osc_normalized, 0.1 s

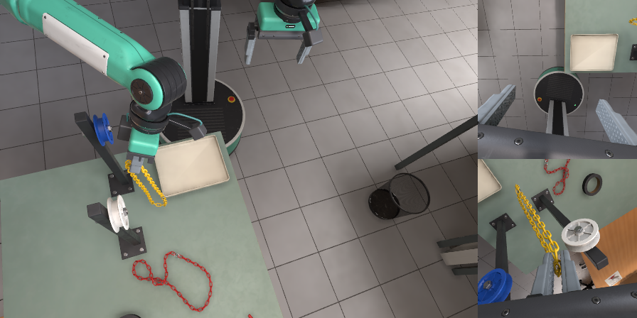R 756 -192 1268, 28 -33 -90, 95 -4 31, 10. L 560 118 1363, 0 0 -100, 0 -100 0, 110. Camera 1006 -81 1851, -38 16 -91, 12 98 13

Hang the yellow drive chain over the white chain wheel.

[0.043, -0.066, -0.015, 0.029, -0.031, -0.016, 1.00, 0.001, -0.002, 0.000, 0.000, 0.000, 0.000, -1.00]
